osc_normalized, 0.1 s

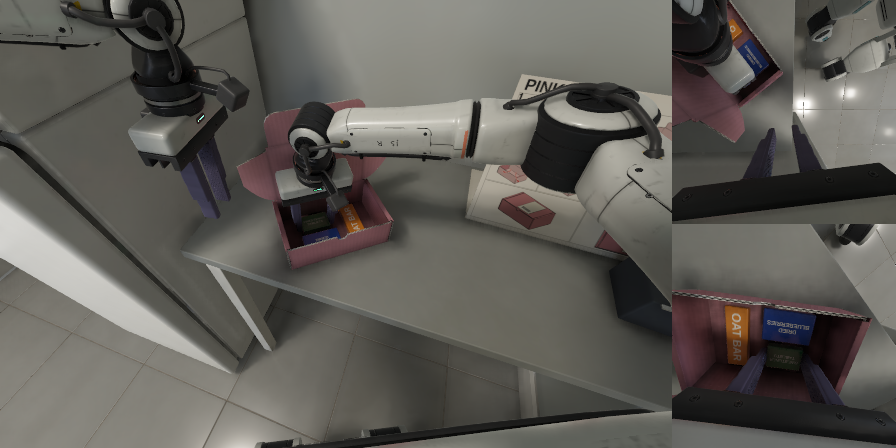R 547 1 19, 19 5 -98, -22 98 0, 62. L 484 159 161, -1 5 -100, -96 27 2, 30. Base. Head -6 50. Camera 146 -8 491, 63 -6 -77, -10 -100 0

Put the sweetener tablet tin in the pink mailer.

[0.000, 0.000, 0.000, 0.000, 0.000, 0.000, -0.19, 0.000, 0.000, 0.000, 0.000, 0.000, 0.000, 0.53, 0.000, 0.000, 0.000, 0.000, 0.000]
